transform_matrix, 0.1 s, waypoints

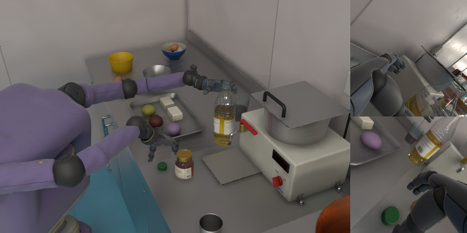R 501 242 67, 0 1 -100, 63 78 1, 83, tips 17 -11 104, 26 92 107, 7 92 107. L 615 582 178, 51 -86 -1, -86 -51 0, 83, tips 17 23 97, 26 -104 100, 7 -104 100. Camera 1016 -771 978, -35 76 -55, 92 39 -4
right matrix: -0.776 0.631 -0.002 0.501 0.631 0.776 0.009 0.242 0.007 0.006 -1.000 0.067; gripper: 0.083; thumb: 0.017 -0.011 0.104; index: 0.026 0.092 0.107; middle: 0.007 0.092 0.107
left matrix: 0.003 -0.859 0.512 0.615 -0.010 -0.512 -0.859 0.582 1.000 -0.002 -0.010 0.178; gripper: 0.083; thumb: 0.017 0.023 0.097; index: 0.026 -0.104 0.100; middle: 0.007 -0.104 0.100

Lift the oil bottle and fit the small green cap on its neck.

right matrix: -0.776 0.631 -0.003 0.501 0.631 0.776 0.015 0.242 0.012 0.010 -1.000 0.063; gripper: 0.073; thumb: 0.017 0.001 0.106; index: 0.026 0.080 0.107; middle: 0.007 0.080 0.107
left matrix: 0.001 -0.860 0.511 0.616 -0.013 -0.511 -0.860 0.579 1.000 -0.006 -0.012 0.178; index: 0.026 -0.104 0.099; middle: 0.007 -0.103 0.100
